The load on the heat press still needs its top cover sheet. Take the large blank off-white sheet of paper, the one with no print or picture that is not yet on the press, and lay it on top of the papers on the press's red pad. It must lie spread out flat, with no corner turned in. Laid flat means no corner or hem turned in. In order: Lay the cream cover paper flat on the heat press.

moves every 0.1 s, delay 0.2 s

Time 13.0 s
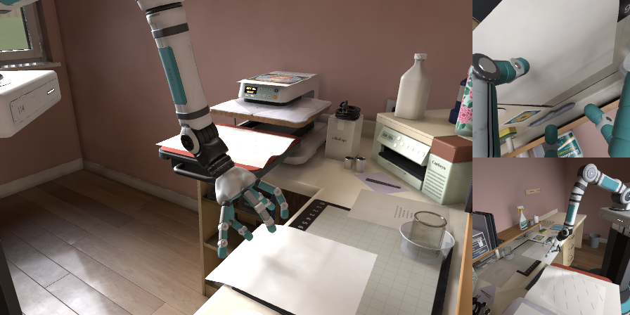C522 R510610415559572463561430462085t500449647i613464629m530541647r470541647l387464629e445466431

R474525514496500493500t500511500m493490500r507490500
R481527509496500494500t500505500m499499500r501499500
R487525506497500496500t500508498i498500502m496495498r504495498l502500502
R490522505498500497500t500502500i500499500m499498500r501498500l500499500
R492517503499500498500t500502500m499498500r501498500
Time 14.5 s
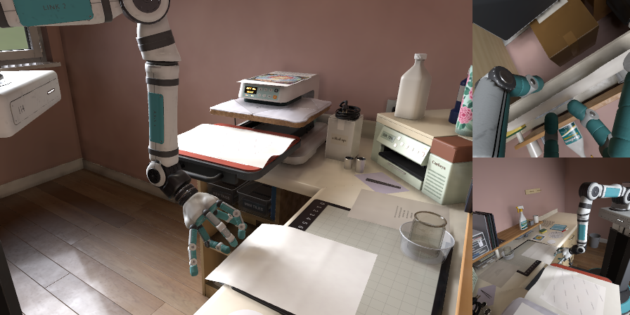C522 R496628425569557456548418470041t500472646i611464630m517523646r483523646l389464630e448491450

R512493492t500510500m493491500r507491500
R509491493t500501499m499498499r501498499
R505490496t500505498i498501502m497496498r503496498l502501502
R502489497t500502500i501500500m499498500r501498500l499500500
R501489498t500503501m498497501r502497501
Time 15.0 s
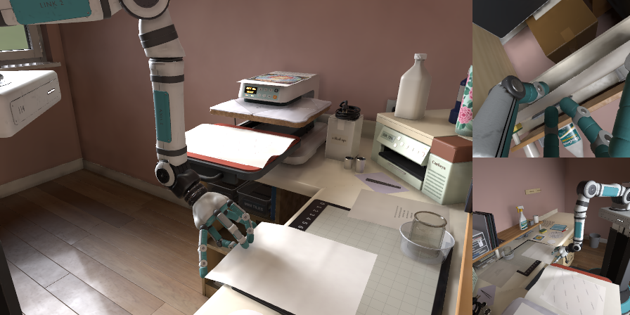C522 R502625421569557457549418469021t500481646i612464630m511515646r489515646l388464630e449488445

R500490499t500502501m498497501r502497501
R499492499t500502499i499500501m499498499r501498499l501500501
R499493499t500501500i499500500m499499500r501499500l501500500
Ri499500500l501500500
R499498499i501500499l499500499
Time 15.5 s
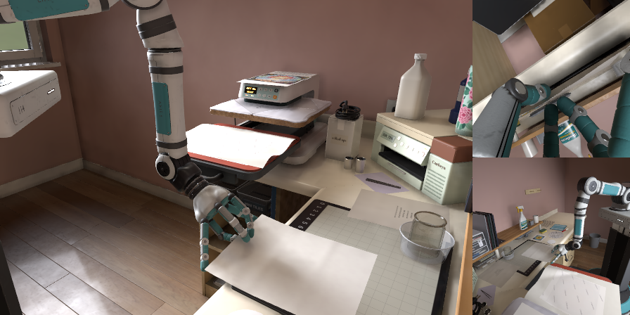C522 R502620421569557457549418469013t500486646i612464630m509512646r491512646l388464630e448483445

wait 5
Rt500503500m499498500r501498500
hold
Rt500503500
Rt500503500m499498500r501498500
Rt500504500m498498500r502498500
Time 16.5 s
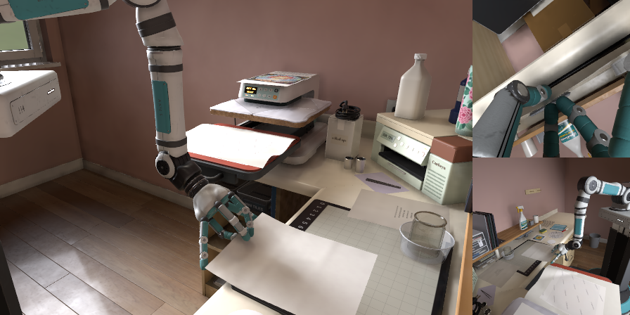C522 R502620421569557457548418469010t500487647i613463629m508511647r492511647l387463629e448483445

hold
Rm498498500r502498500
hold
Rm498498499r502498499
Rm498498499r502498499
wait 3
R500498499
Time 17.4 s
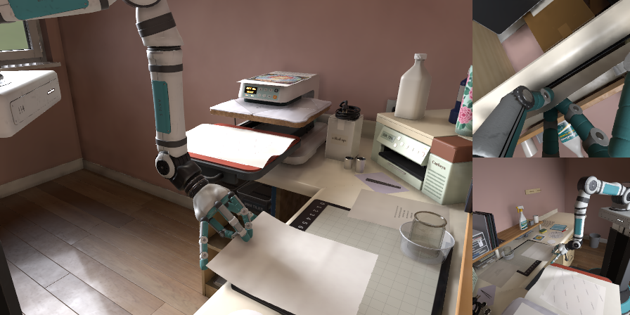C522 R502620421569557457548418469002t500492647i613463629m507507647r493507647l387463629e448483445

R500494499e500495500
R499488499e500489500
R499483499e500484500
R499479499e500480500
R500474499e499475500
R500475499e499475500
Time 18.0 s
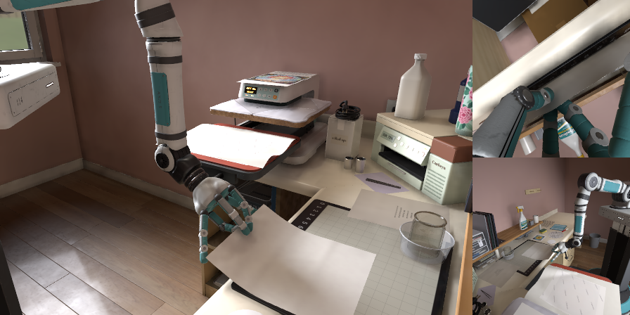C522 R502613421569557457549418469002t500492647i613463629m507507647r493507647l387463629e448476444

R499478499e500479500
R499478499e500478500
R500477499e500478500
R500477499e500478500
R499478499e500478500
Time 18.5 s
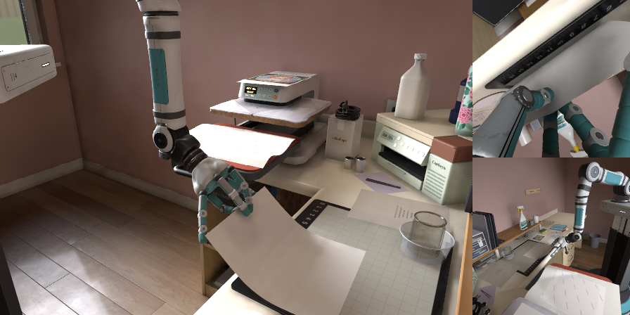C522 R502602421569557457549418469002t500492647i613463629m507507647r493507647l387463629e448466444

R499479499e500480500
R499481499e500482500
R500482499e500482500
R499482499e500482500
R499482499e500482500
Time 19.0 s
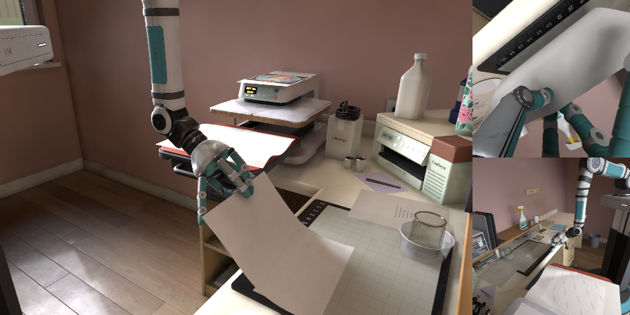C522 R502590421569557457549418469002t500492647i613463629m507507647r493507647l387463629e448453444

R499482499e500483500
R500483499e500484500
R500484499e500484500
R499483499e500484500
R499483499e501484500
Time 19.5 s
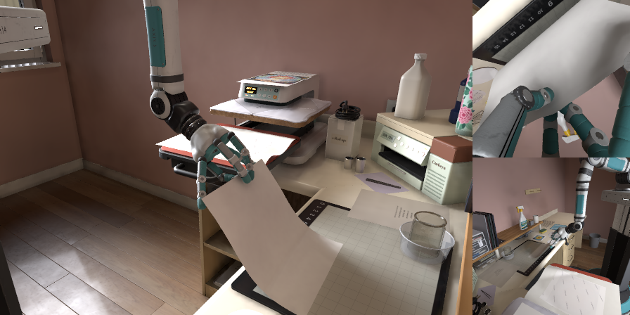C522 R502582421569557457549418469002t500492647i613463629m507507647r493507647l387463629e448445444

R499481499e501482500
R499481499e501481500
R499484499e501485500
R499490499e501490500
R499495498
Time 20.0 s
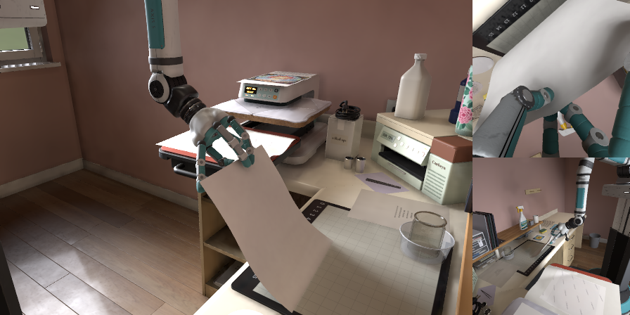C522 R502572421569557457548418469002t500492647i613463629m507507647r493507647l387463629e448436444

hold
hold
hold
R499499499
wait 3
R501491502500499501500
R504481506500497501500
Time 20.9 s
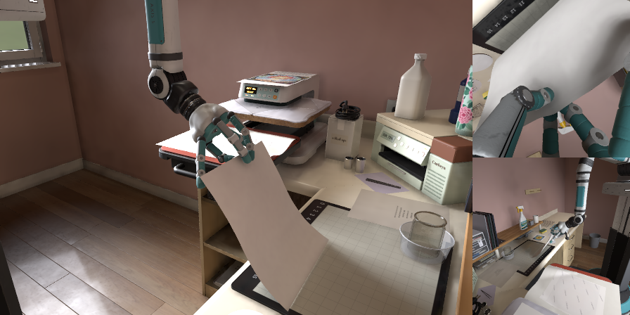C522 R502571421569557457548418469002t500492647i613463629m507507647r493507647l387463629e448433444

R506473510500495500500
R507467512500493501500
R510461516500492501500
R511457520500490501500
R512456525500488501500
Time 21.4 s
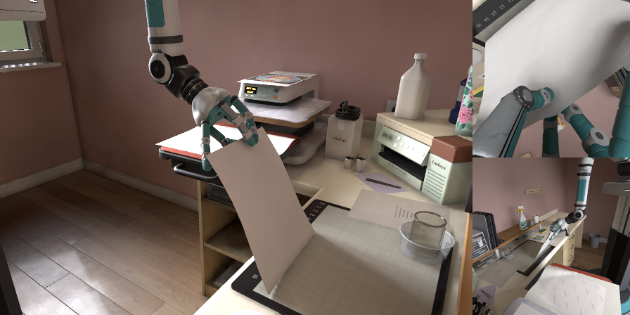C522 R505560425572558461552419473002t500492647i613463629m507507647r493507647l387463629e445423444

R513456528500487502500
R514459531500485502500
R514462533500484502500
R513466536500483502500
R512470539500482502500
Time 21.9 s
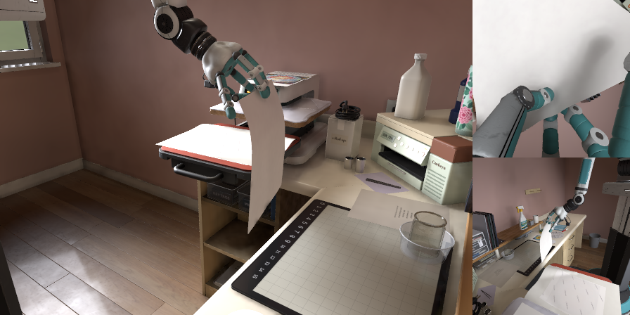C522 R512538440577560478559420486002t500492647i613463629m507507647r493507647l387463629e434403443

R510476540500482502500
R508481540500481502500
R506486540500481502500
R504490540500481502500
R501493540500481502500
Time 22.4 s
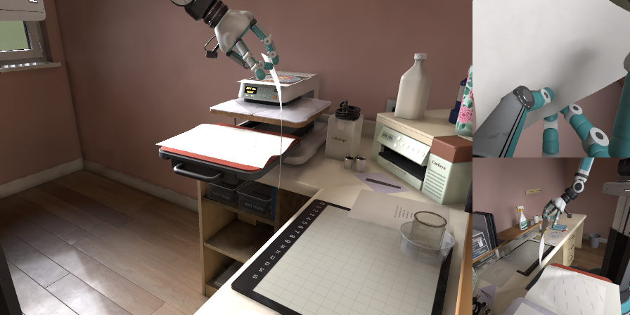C522 R519523465577564506563423510002t500492647i613463629m507507647r493507647l387463629e425393442

R499494540500481502500
R497496539500481503500
R495497538500481503500
R493498535500481502500
R492499533501482502500
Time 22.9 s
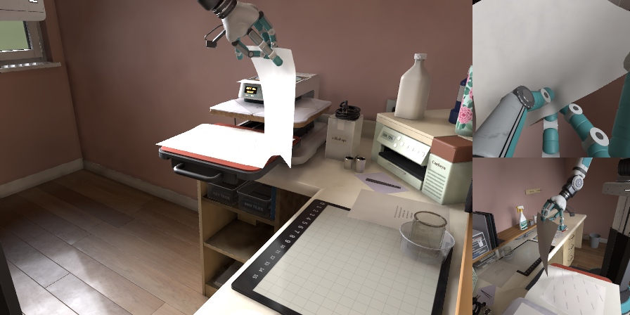C522 R519521488567567531559426532002t500492647i613463629m507507647r493507647l387463629e424394445

R491499530500483502500
R490499528500484502500
R490498525500485502500
R490498522500487502500
R492499518500489501500
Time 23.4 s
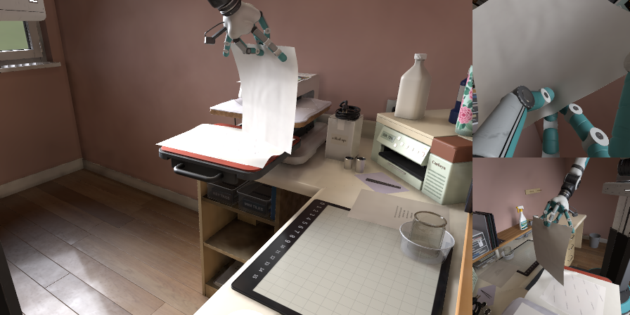C522 R515521506552570549549428549002t500492647i613463629m507507647r493507647l387463629e426396447

R492500514500491501500
R495499508
R497498502501498501500
hold
hold
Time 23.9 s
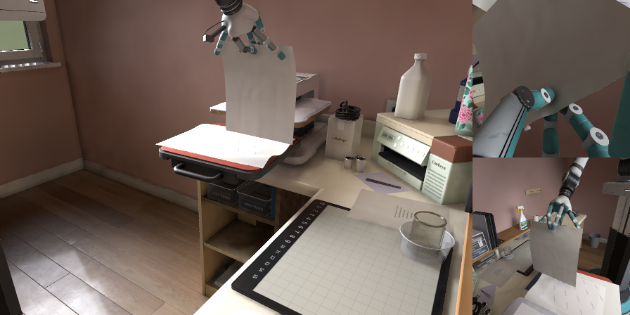C522 R511521514542571556543430557002t500492647i613463629m507507647r493507647l387463629e426398449

R500499498
hold
hold
hold
hold
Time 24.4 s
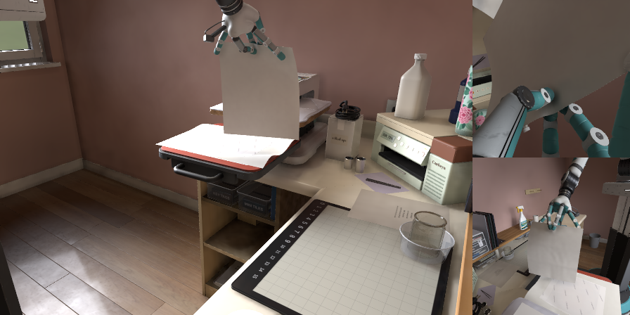C522 R511521514541571557543430556002t500492647i613463629m507507647r493507647l387463629e426398448

hold
hold
hold
hold
hold
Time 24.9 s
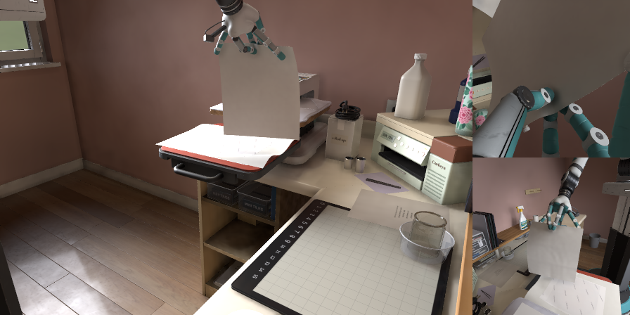C522 R511520514542571557543430556002t500492647i613463629m507507647r493507647l387463629e426398448

hold
hold
hold
hold
R497499506500500499500
